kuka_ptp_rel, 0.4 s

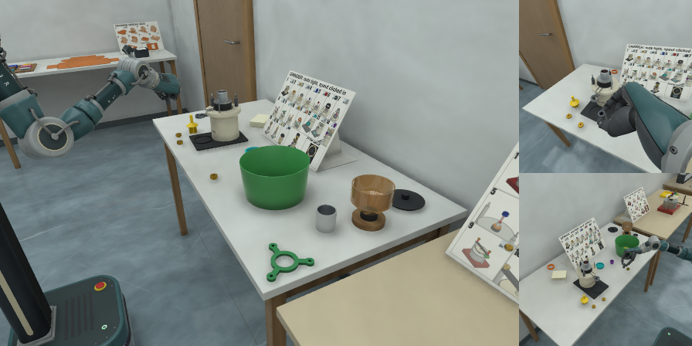R joints 17 13 -32 105 26 -54 42, 528 94 998, 3 64 -77, 99 10 12, 3, tips 15 34 124, 16 60 125, 7 44 65, -10 42 58, -22 41 53. Torso joints 844. Base. Camera 313 -1142 1333, 36 80 -48, 90 -43 -4

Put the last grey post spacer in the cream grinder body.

PTP_REL {A1 3.66, A2 -0.03, A3 -2.58, A4 -0.37, A5 -0.94, A6 -4.72, A7 10.34}
GRIP(0.0)
SET_thumb({thumb_x 0.1, thumb_y -0.9, thumb_z 0.7})
SET_index({index_x 0.0, index_y 1.2, index_z 0.0})
SET_middle({middle_x 0.0, middle_y 1.0, middle_z -0.7})
SET_ring({ring_x 0.2, ring_y 0.7, ring_z -1.2})
SET_little({little_x 0.3, little_y 0.6, little_z -1.0})
